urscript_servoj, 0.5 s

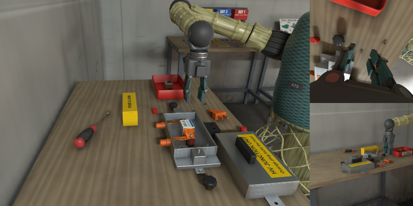R joints 112 43 75 117 -75 -83 0, 638 -107 61, 1 1 -100, -95 32 0, 44. Torso joints 493. Base. Camera 1116 522 409, -40 -80 -44, -90 44 2
servoj([1.9630, 0.7471, 1.3140, 2.0389, -1.3117, -1.4485, -0.0061])
rq_move(156)
set_torso([0.493])
set_base([0.000, 0.000, 0.0000])

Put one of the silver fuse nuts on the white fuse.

servoj([1.9443, 0.7563, 1.2991, 2.0535, -1.3340, -1.4337, -0.0012])
set_torso([0.495])
set_base([0.000, 0.000, 0.0002])
